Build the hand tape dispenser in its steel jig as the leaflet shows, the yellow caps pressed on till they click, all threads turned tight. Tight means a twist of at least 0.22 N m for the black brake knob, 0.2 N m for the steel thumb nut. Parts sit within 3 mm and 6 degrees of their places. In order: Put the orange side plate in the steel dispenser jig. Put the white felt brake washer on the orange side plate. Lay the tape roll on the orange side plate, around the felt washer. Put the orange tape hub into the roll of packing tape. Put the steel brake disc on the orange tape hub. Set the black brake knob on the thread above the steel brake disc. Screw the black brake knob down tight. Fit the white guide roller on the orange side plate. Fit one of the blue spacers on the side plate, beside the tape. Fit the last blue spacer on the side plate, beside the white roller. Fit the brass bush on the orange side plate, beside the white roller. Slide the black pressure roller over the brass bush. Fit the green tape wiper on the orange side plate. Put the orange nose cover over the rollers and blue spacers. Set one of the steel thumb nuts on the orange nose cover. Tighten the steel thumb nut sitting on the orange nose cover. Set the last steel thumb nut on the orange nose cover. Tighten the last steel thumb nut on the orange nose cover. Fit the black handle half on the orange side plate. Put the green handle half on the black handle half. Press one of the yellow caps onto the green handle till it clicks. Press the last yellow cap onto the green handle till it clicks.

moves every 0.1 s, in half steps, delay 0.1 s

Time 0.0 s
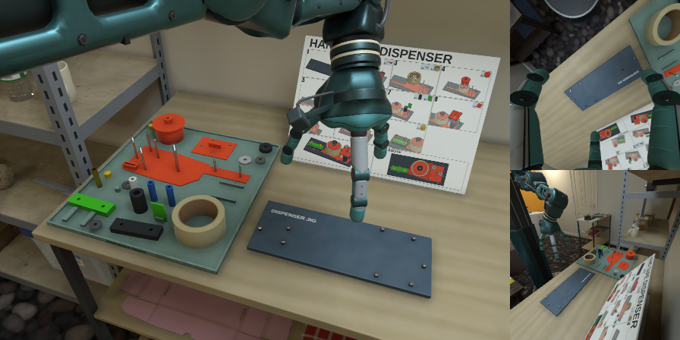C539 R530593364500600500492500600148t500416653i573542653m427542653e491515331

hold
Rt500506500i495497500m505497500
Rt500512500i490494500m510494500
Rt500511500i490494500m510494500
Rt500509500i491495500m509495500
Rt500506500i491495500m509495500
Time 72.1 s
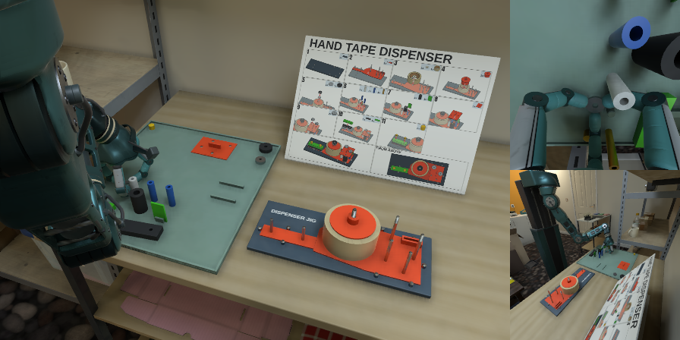C539 R424654426500600501423500436023t500479636i517510636m483510636e434616356

Rt500499500i499500500m501500500
Rt500501498i497498497m503498497
Rt500502498i496497497m504498497
R501498499
R501488499
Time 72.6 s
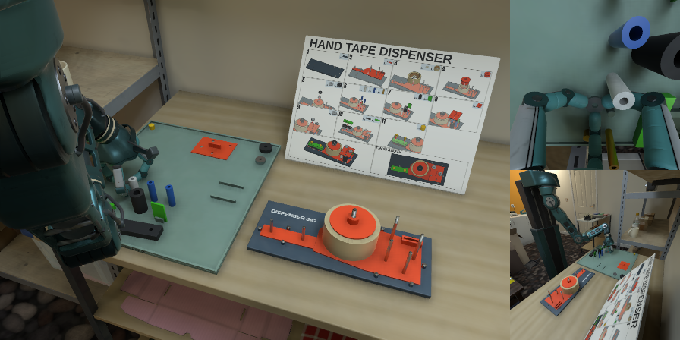C539 R424654426500600500423500436022t500480636i517510636m484509636e434616356

R500474500
R500458500
R504444499
R510432499504502501500
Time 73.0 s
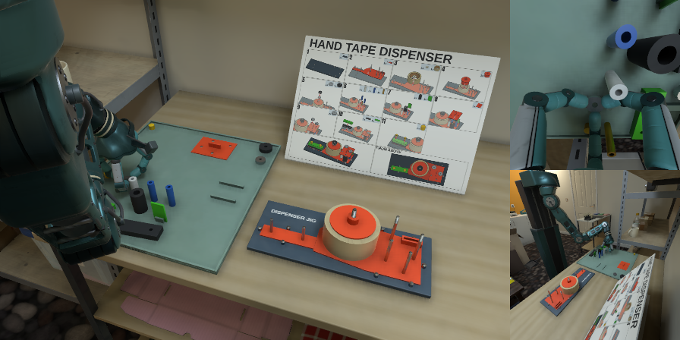C539 R425648425500600500423500436022t500480636i517510636m484509636e434615358

R523422498510504502500
R537416495514508503500
R558422494513512502500
R581438492508518500500
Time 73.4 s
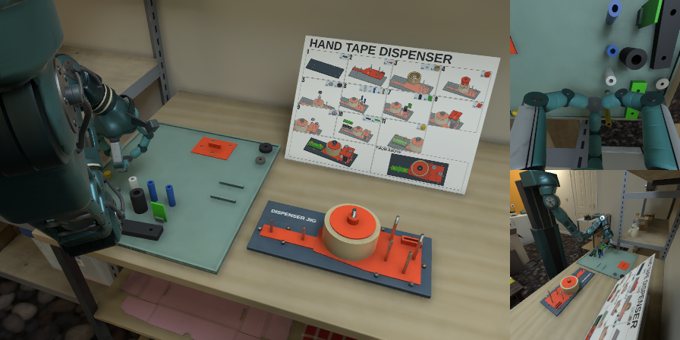C539 R429633425498600507421503439022t500480636i517510636m484509636e434614359

R596460491504520499500
R606484487501522499500
R609498484501524499500
R608500480499524499500
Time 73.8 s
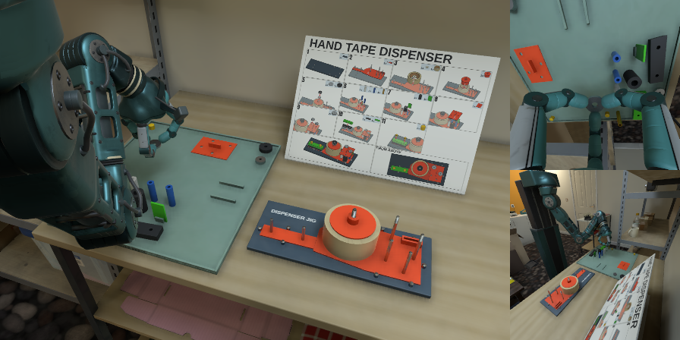C539 R452624422500599512412506453022t500480636i517510636m484509636e444615361

R608500477499526499500
R608500471500526497500
R607500470500524497500
R605500468499524499500
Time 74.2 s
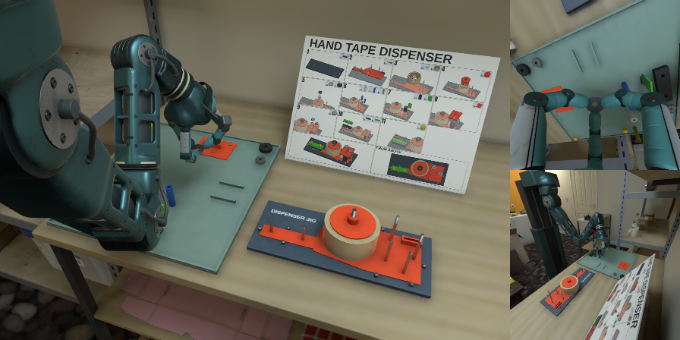C539 R472624418502599512406506468022t500480636i517510636m484509636e451615360

R604500464496526499500
R604500461494526500500
R603500460496524501500
R601500455494524503500
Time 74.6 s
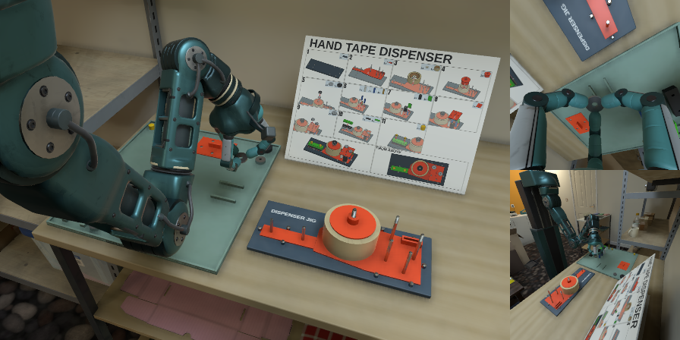C539 R494624410504600509401505486022t500480636i517510636m484509636e461615359

R600498451493524501500
R599498450493524501500
R597500448493524504500
R596500444493524504500
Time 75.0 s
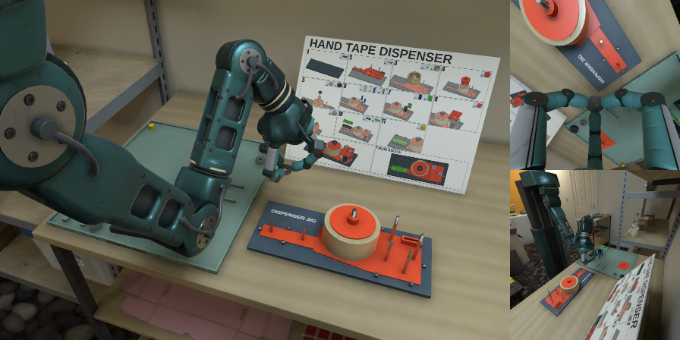C539 R516624400503600504400503503022t500480636i517510636m484509636e472613358

R589500442494522503500i496497498
R582500444499520501500
R573498449500516500500i496497497
R560498456499514499500i496497497
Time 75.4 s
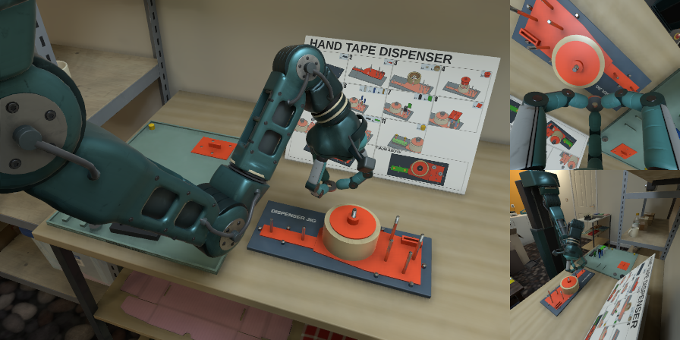C539 R535624388499600500402499519022t500480636i517510636m484509636e484610355

R542506471499510499500i496497497
R519518488
R501522499
R497516500
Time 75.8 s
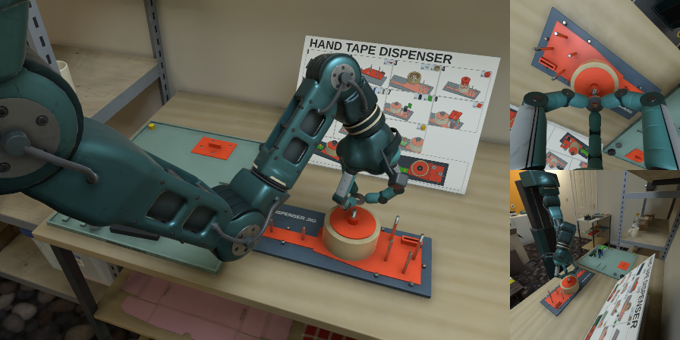C539 R545626381500600500404500526022t500480636i516509636m484509636e488609352

R499508501
hold
hold
hold
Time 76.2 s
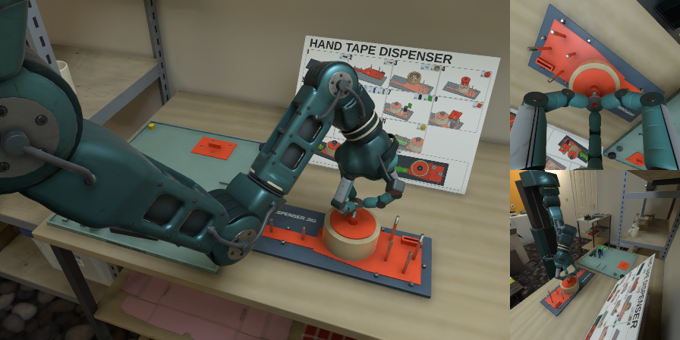C539 R544628381500600500404500526022t500480636i516509636m484509636e487609352

R500508500500500497500
R500516503499500496500
R500518503
R501516501499500499500
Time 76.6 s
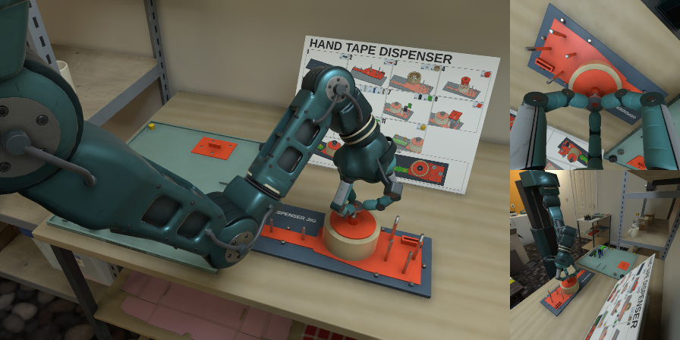C539 R545630382502600499404502526022t500480636i516509636m484509636e486610351

R500520500
R500522500
R500520500
R500514500
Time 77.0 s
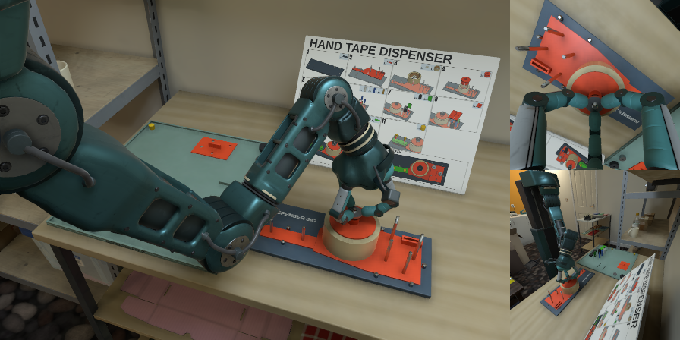C539 R545634382502600499404502526022t500480636i516509636m484509636e485612350

hold
R500502500
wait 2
Ri497497498m503498498
Rt500501500i499499500m501499500
Rt500499500i501500500m499500500
Rt500498500i501501500m499501500
Rt500497500i502501500m498501500
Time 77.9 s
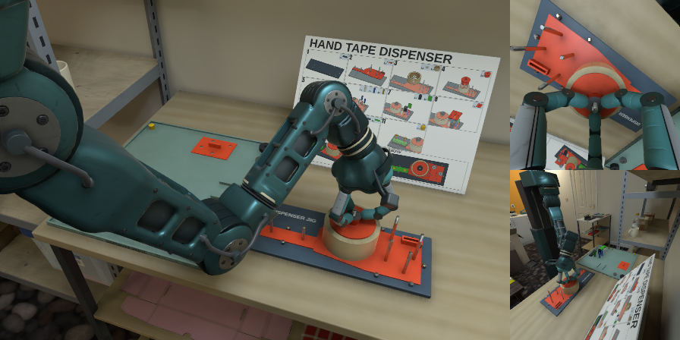C539 R545636382502600499404502526022t500480636i516510636m484509636e484612350

Rt500496500i504502500m496503500
Rt500496500i505503500m494503500
Rt500497500
hold
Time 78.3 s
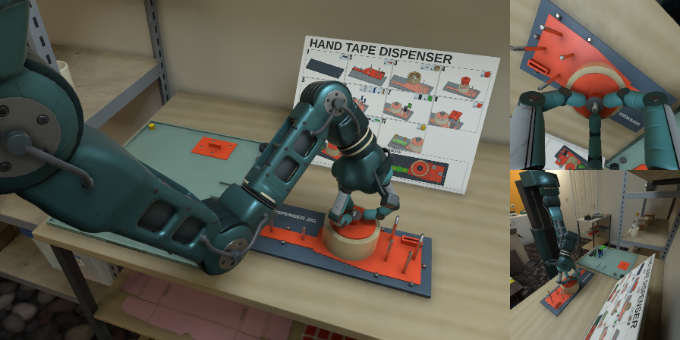C539 R545636382502600499404502526030t500476636i520511636m480511636e484612350

hold
R500498500
R500492500
R500484500
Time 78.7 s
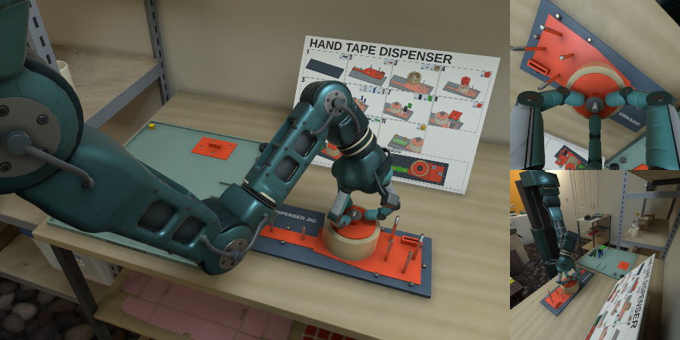C539 R545635382502600499404502526035t500474636i522513636m477513636e484612350

R500482500
R500484500
hold
R500496500
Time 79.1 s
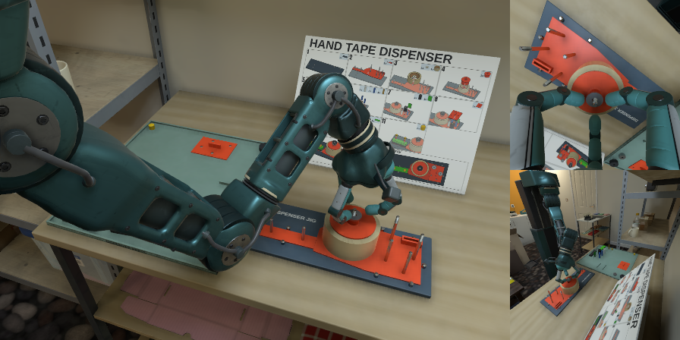C539 R545632382502600499404502526035t500474636i522513636m477513636e485611350

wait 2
Rt500499501i501500501m500500501
Rt500493507i506504507m494503507
Rt500477515i522512516m479512516
Rt500459516i534520516m466520516
Rt500455510i540523510m460523510
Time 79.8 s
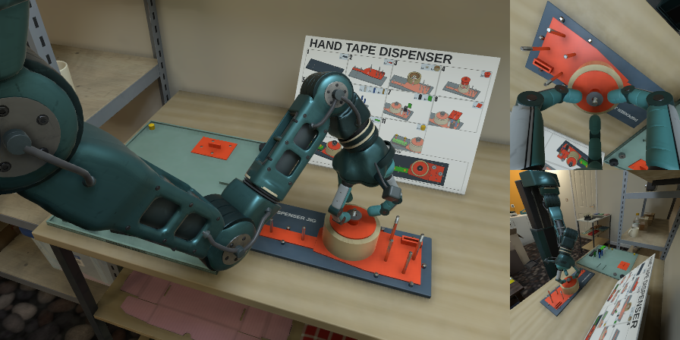C539 R545632382502600499404502526051t500466644i529517644m471517644e485611351

Rt500466502m472516502
Rt500480498i519511498m481511498
hold
hold
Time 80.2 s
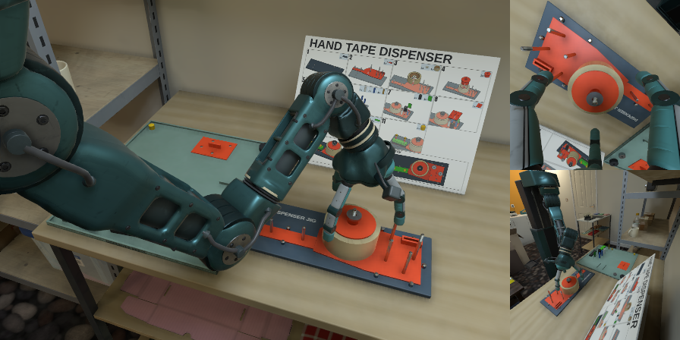C539 R545632382502600499404502526142t500419653i569540654m432539654e485611351

hold
hold
R494488506t500506500i498499500m502499500
R487476512500498500500t500513500i493496500m507496500
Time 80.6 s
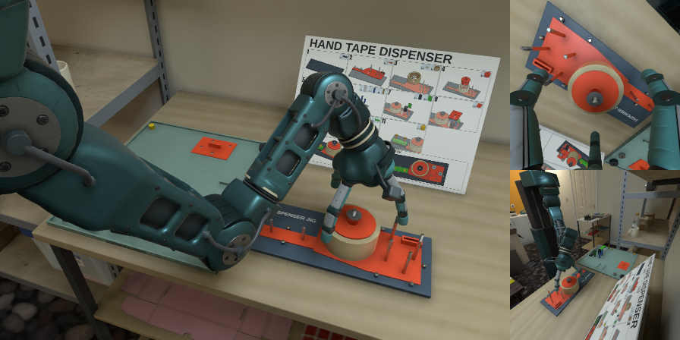C539 R545632382502600499404502526148t500415652i573542652m427542653e485611351

R475478526500494500500t500513500i490494500m510494500
R467490538500492500500t500510500i490494500m510494500
R462496547501492501500t500506500i490494500m509495500
R464500549500492503500t500504500i490494500m509495500
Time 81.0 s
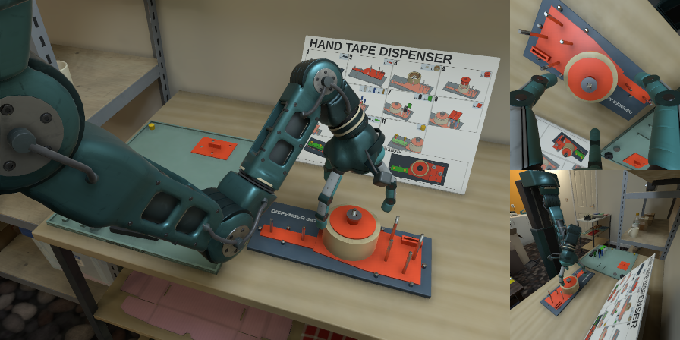C539 R540628387502600499403503523127t500429653i563536653m437536653e484610354

R465500550499492501500t500504500i490494500m509495500
R466500549500492500500t500505500i490494500m509495500
R466500549501492501500t500507500i490494500m509495500
R468500550501492501500t500508500i490494500m510494500
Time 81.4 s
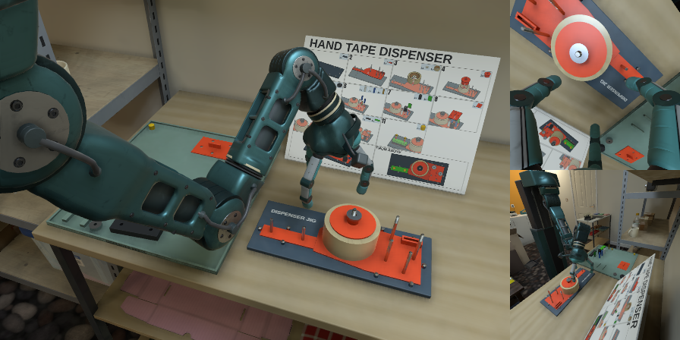C539 R532628397502600499402502517107t500435653i551530653m447530653e481609359

R466500552500492500500t500508500i490494500m510494500
R469500552500492500500t500508500i490494500m510494500
R469500552501492501500t500508500i490494500m510494500
R469500552501492501500t500508500i489494500m511494500
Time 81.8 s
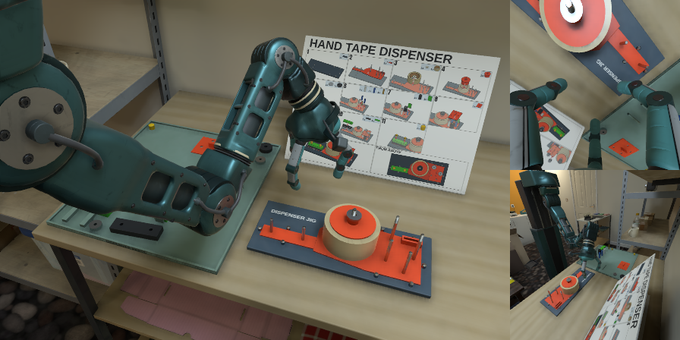C539 R525628408501600499401501511082t500445653i540523653m459524653e478607364

R469500552500494500500t500510500i489494500m511494500
R469500552500494500500t500512500i495497500m506496500
R469498552501492501500t500512500i496498500m505497500
R471500550501492501500t500512500m503498500
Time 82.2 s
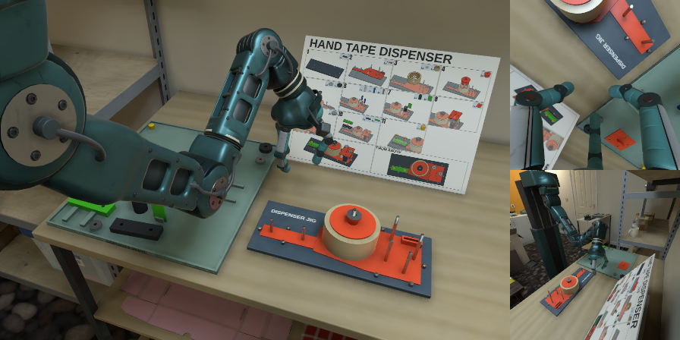C539 R519628419501600499400501506057t500457653i528516653m470517653e475604370

R472500552503494500500t500503499i493496498m507496498
R471500553501494499500t500512496i482490493m519489493
R469498552500494500500t500504500i501500500m501500500
R469498552500494500500t500509498i493496497m507496497
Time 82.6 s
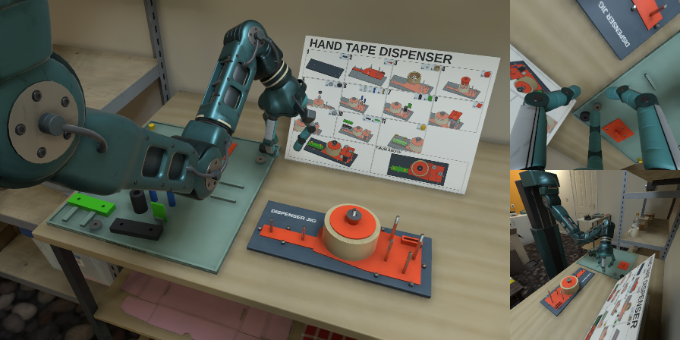C539 R513628431501600500400501501038t500467652i521512651m478513651e472600376

R469500552501494501500t500498502i509505503m490506503
R469500552501494501500i506504502m493504502
R469504549501494501500
R469510549501494499500
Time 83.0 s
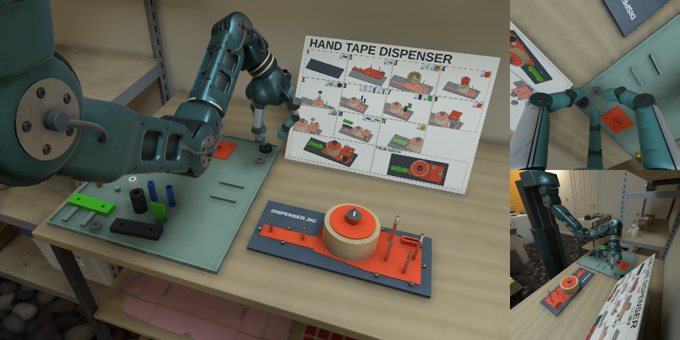C539 R506628442500600499400500497037t500471652i523513651m477513651e469594382

R474522545501496499500
R477532539501496501500
R481544529501496501500
R487548521
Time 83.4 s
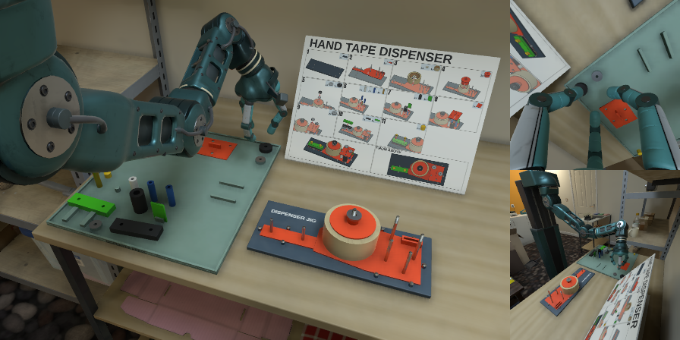C539 R500633451500600499400500493043t500470652i526515652m474515652e467588387

R494544511
R500532506
R500520503
R500512500
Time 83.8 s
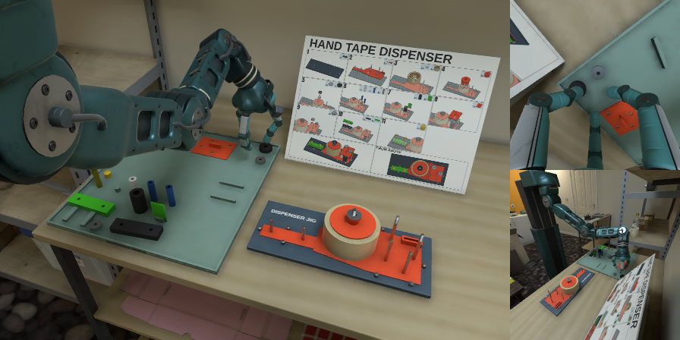C539 R498642454500600500400500492043t500470652i526515652m474515652e466587389

hold
hold
hold
R501502510499500504500
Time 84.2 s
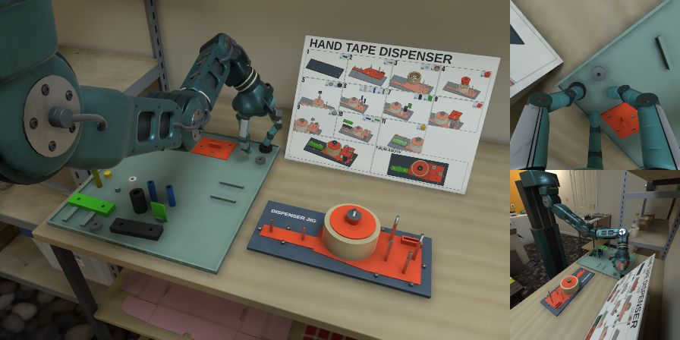C539 R498643454500600500400500492043t500470652i526515652m474515652e466587389

R501504518498500507500
R502508523500500508500
R501514518500500508500
R501514510
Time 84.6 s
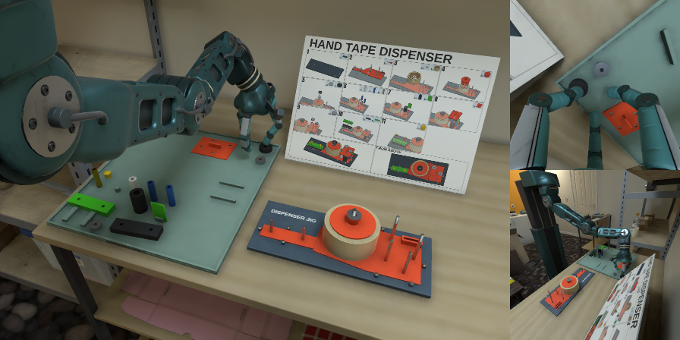C539 R498645457496600499400496492043t500470652i526515652m474515652e467580392

R500512503
R494508497
R485506493
R479508490
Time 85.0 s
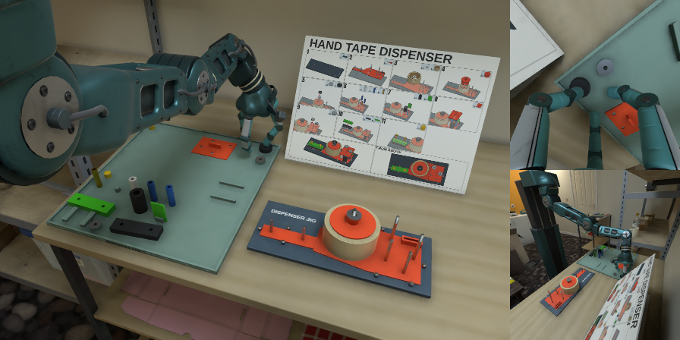C539 R498646458494600500400494492043t500470652i526515652m474515652e468577394

R478508485
R476508484
R476506484t500499501
R478506485
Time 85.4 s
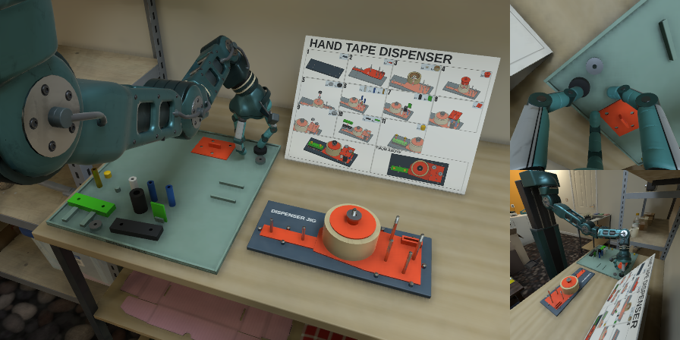C539 R494646456494600500400494492043t500470652i526515652m474515652e465584391

R483506488
R496496493
R507486496499500501500
R523484500500500494500
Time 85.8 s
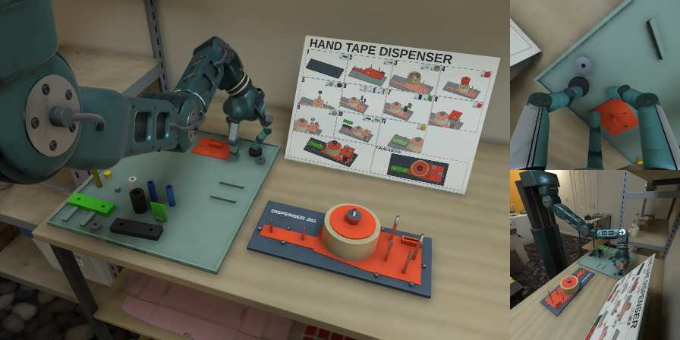C539 R491646454494600500400494492044t500469653i526515652m474515652e464588389

R532488502500500492500t500501499
R530494502500500492500
R521498502500500494500
R510500502
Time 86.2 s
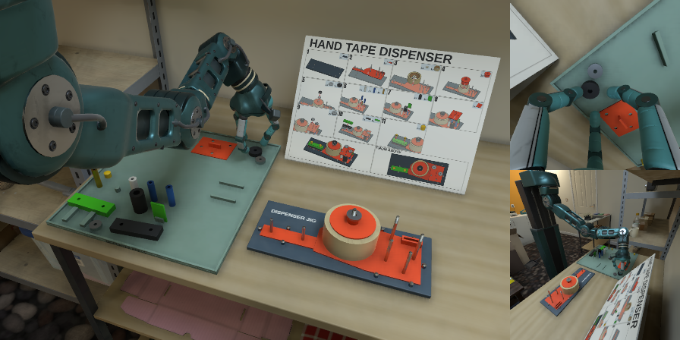C539 R497643455499600500400499492044t500470652i526515652m474515652e465586389

R504500501
hold
hold
R501508499
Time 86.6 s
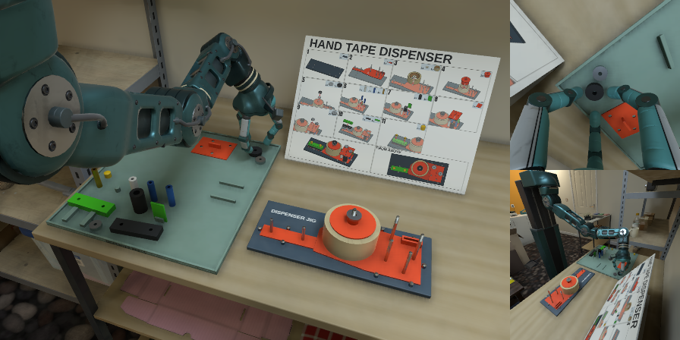C539 R499643455500600500400500492043t500470652i526515652m474515652e466586389

R503516497
R503522497
R501524499
R500520500
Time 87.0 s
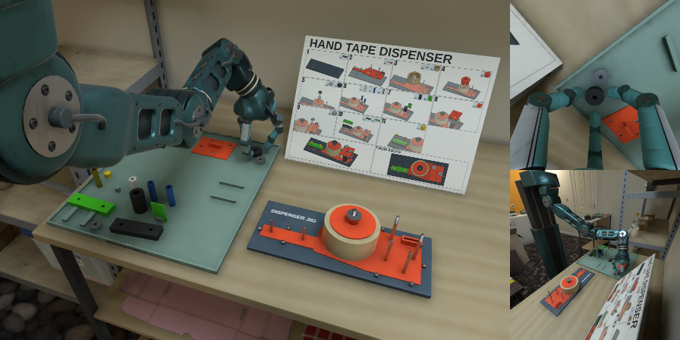C539 R499648455500600500400500492043t500470652i526515652m474515652e466586389

R500514500
hold
R500502500
hold
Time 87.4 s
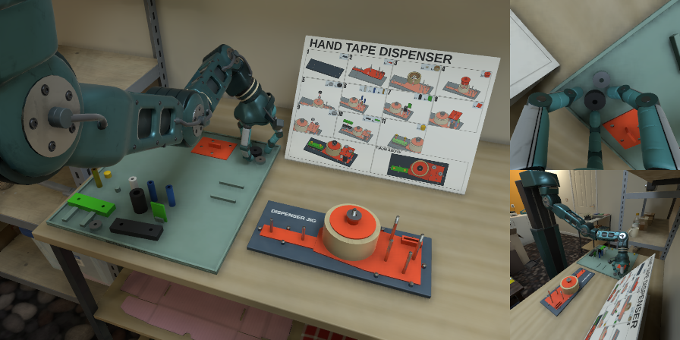C539 R499650455500600500400500492043t500470652i526515652m474515652e466586389

hold
Rt500502500i498499500m502499500
Rt500504500i496498500m504497500
hold
Rt500504500i496498500m504497500
Rt500504500i496498500m504497500
Rt500504500i496498500m504497500
